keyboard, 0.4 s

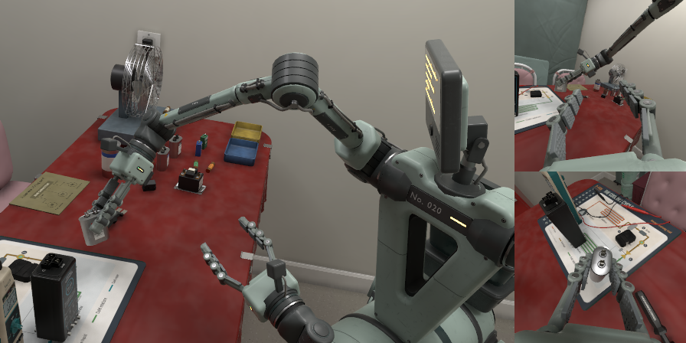R -250 618 822, -40 67 -62, -60 32 73, 31. L 23 542 715, -61 -14 78, 74 -45 49, 73. Camera 734, 7 48 87, 99 -14 0

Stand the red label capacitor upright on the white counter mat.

R> a16 f40 s31 i8 q7 j15 x12 L> d4 r1 s4
